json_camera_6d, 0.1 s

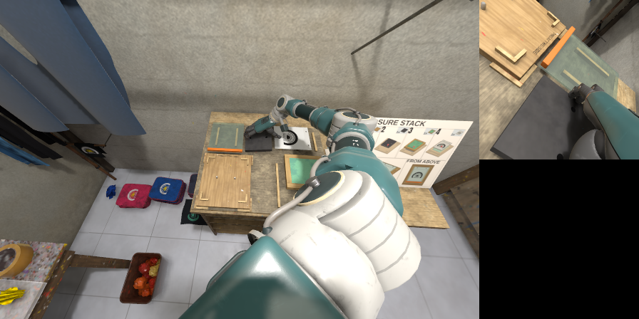R 116 -102 893, 12 55 83, -99 2 13, 96, tips 15 -36 108, 21 129 108, 4 131 108, -13 130 105, -30 122 87. Base. Head -41 57. Camera 735, 0 -54 -84
{"arm": {"position": [0.116, -0.102, 0.893], "rotation": [-0.052, 0.838, -0.543, -0.991, 0.024, 0.131], "gripper": 0.096, "thumb": [0.015, -0.036, 0.108], "index": [0.021, 0.129, 0.108], "middle": [0.004, 0.131, 0.108], "ring": [-0.013, 0.130, 0.105], "little": [-0.030, 0.122, 0.087]}, "base": [0.000, 0.000, 0.000], "head": [-0.719, 0.999]}

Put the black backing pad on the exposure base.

{"arm": {"position": [0.117, -0.104, 0.890], "rotation": [-0.052, 0.838, -0.543, -0.991, 0.025, 0.133], "gripper": 0.096, "thumb": [0.015, -0.036, 0.107], "index": [0.021, 0.129, 0.108], "middle": [0.005, 0.128, 0.109], "ring": [-0.013, 0.130, 0.106], "little": [-0.030, 0.124, 0.083]}, "base": [0.000, 0.000, 0.000], "head": [-0.719, 0.999]}
